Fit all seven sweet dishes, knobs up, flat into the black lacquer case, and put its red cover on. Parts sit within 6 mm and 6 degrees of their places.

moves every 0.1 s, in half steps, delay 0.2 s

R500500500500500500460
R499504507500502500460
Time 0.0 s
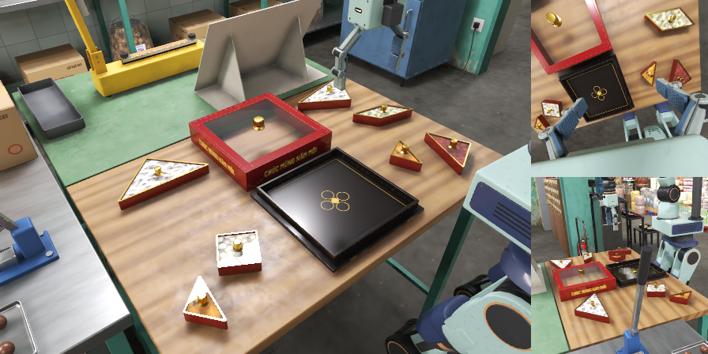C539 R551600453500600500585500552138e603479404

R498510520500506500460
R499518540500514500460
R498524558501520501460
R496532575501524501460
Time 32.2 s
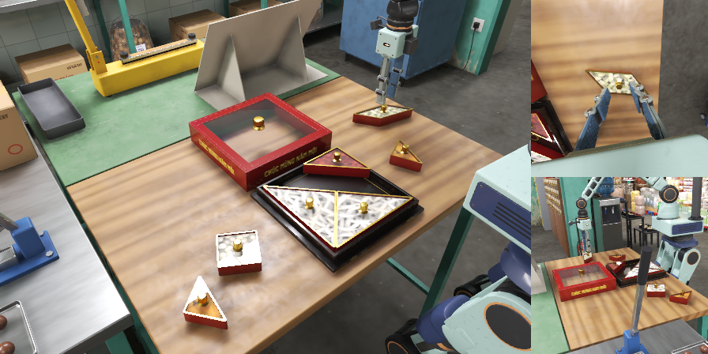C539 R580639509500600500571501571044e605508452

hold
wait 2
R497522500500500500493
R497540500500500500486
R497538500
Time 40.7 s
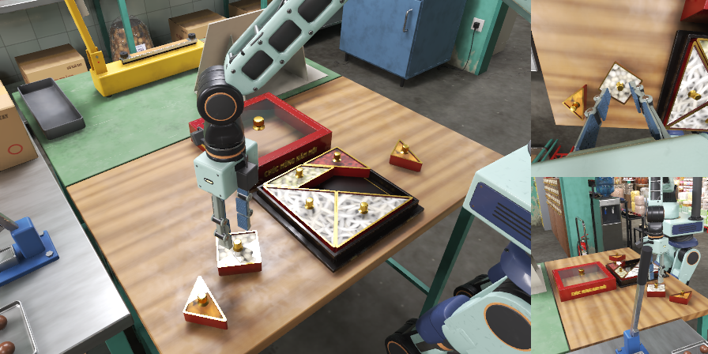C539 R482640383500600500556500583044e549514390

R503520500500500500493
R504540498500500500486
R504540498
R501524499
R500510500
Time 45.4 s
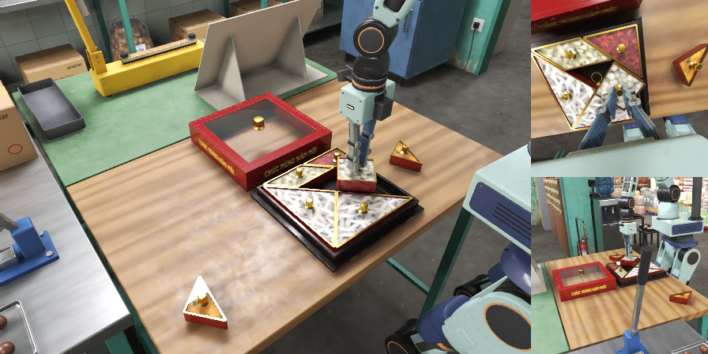C539 R547638430500600500576499565015e583489411

R501528499
R501520499
R500510500
hold
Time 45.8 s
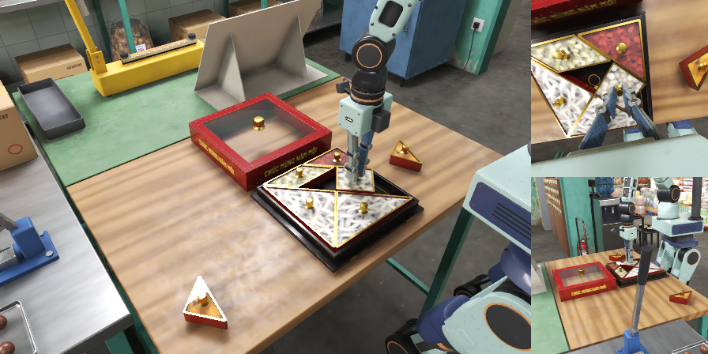C539 R547644430500600500576499565015e578493414

hold
hold
R500502500500502500511
hold
R500502500500500500500
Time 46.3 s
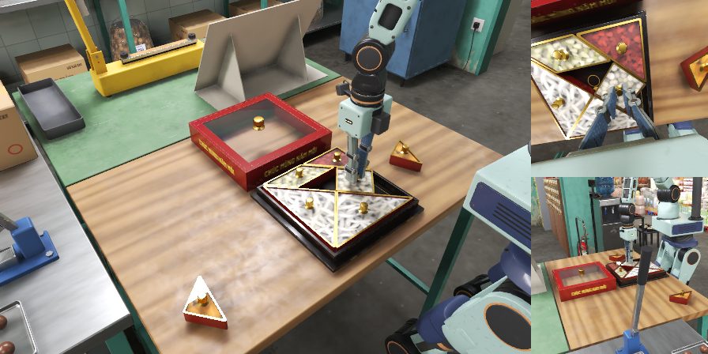C539 R547645430500600501576500565015e577494415

hold
R503492500
R503478500
R506460505500500500518
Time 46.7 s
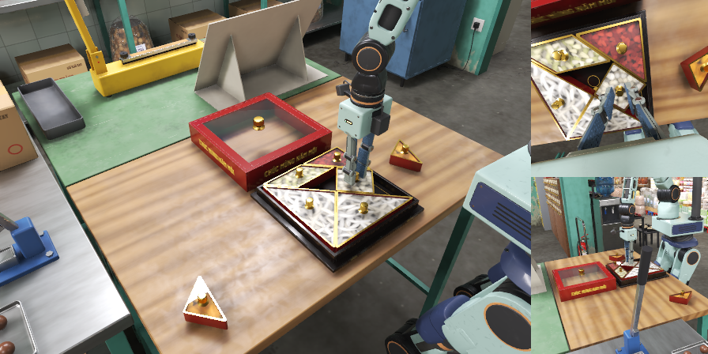C539 R547645430500600501576500564026e577494415

R515442514500502500500
R534440529500506500500
R557450548499510499500
R574470561499512499500
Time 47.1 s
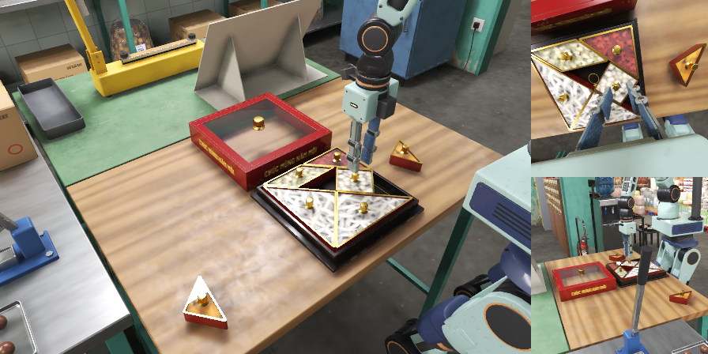C539 R549635432500600501577500564038e584489412

R582488568500514500500
R585502571500514500500
R586510569499514499500
R576520562499512499500
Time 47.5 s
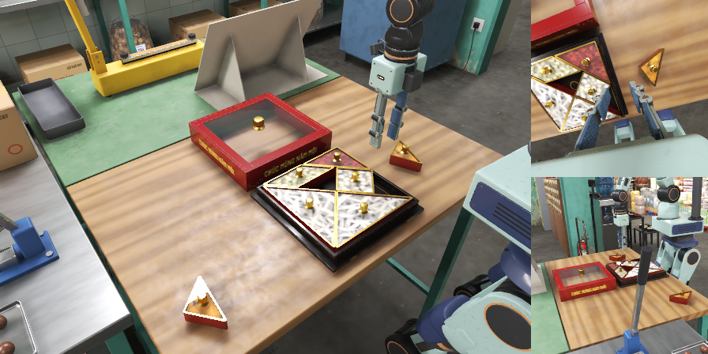C539 R566629445500600500583500556044e597484413

R558530549501510499500
R541536533501508499500
R522534518
R509526508
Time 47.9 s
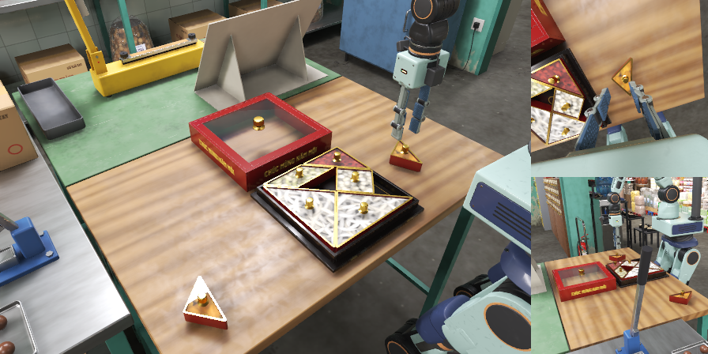C539 R581634458500600499587500549044e602486422

R503518503
R501510501
hold
hold
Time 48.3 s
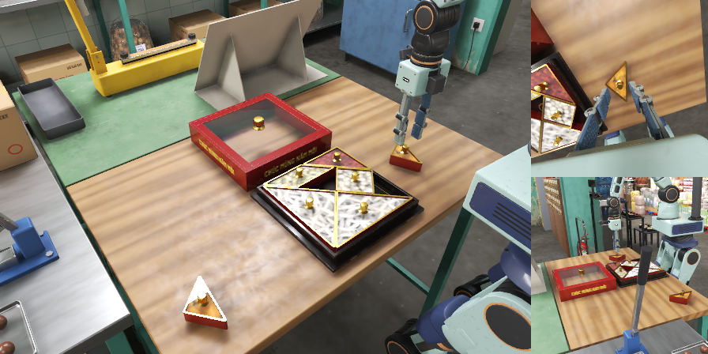C539 R583640459500600500588500548044e601490428

hold
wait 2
R500520500500500500493
R500538500500500500486
R499538501
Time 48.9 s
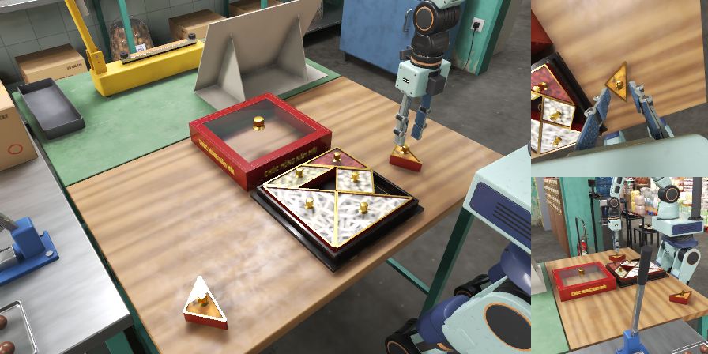C539 R583640459500600500588500548044e601490429

R500524500
R501510499
R500504500
hold
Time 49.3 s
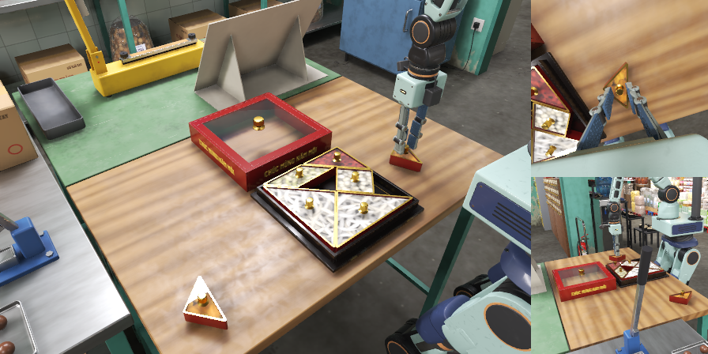C539 R583647460500600500588500548030e598495434

R500500500500500500470
hold
hold
hold
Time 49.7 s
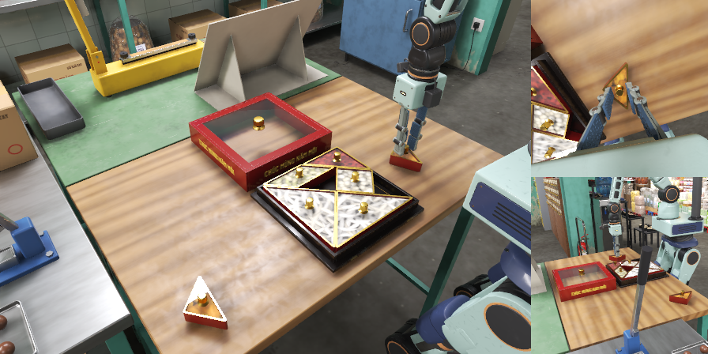C539 R583647460500600500588500548029e597495434

hold
hold
R499498499
R499488499
R499474499
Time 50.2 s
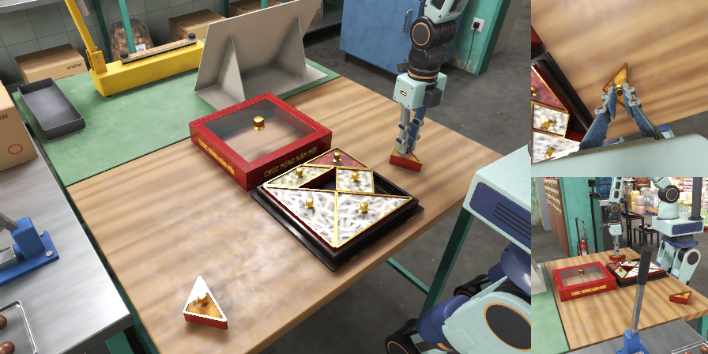C539 R583647459500600500588500548015e597495434

R496456493500498500500
R491442483500496500500
R482436464500490500500
R473440447500484500500
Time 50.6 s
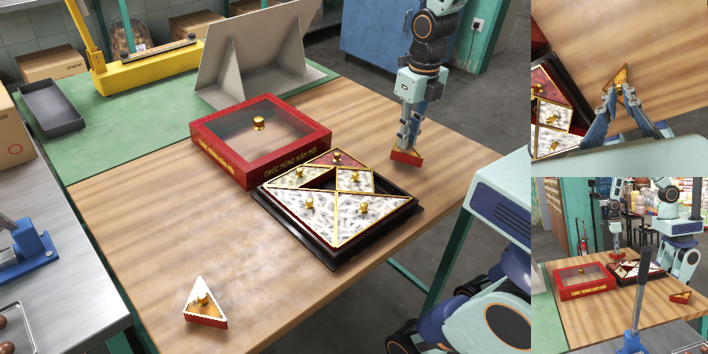C539 R582642459500600500588500548015e599491430

R464456433500480500500
R459476424500476500500
R456490418499476501500
R456498418499476501500
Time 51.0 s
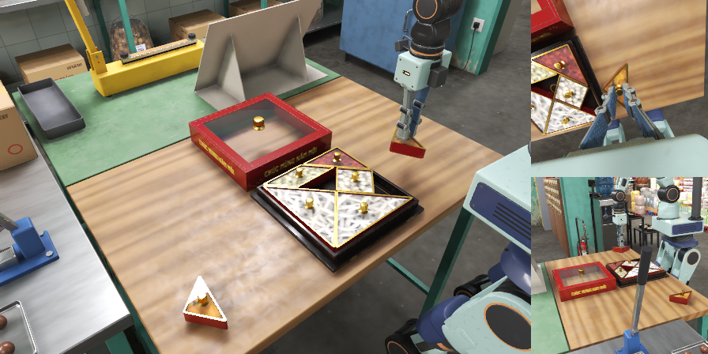C539 R577630448500600501582500557015e603483415

R464502431497478500500
R470504444499482501500
R479508458499488501500
R486508471500492500500
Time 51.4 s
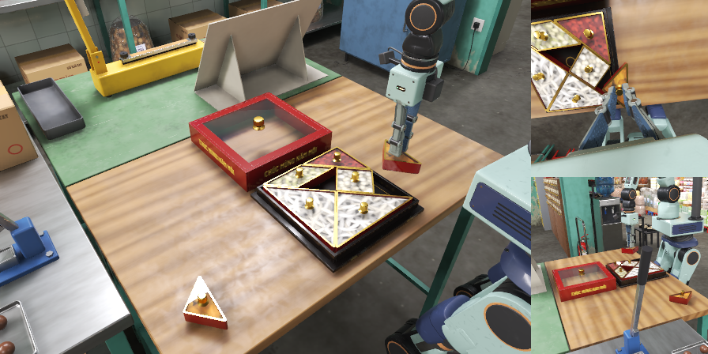C539 R568628431500600501570500571015e600481407

R491508483
R496506493
R499504499499500501500
hold
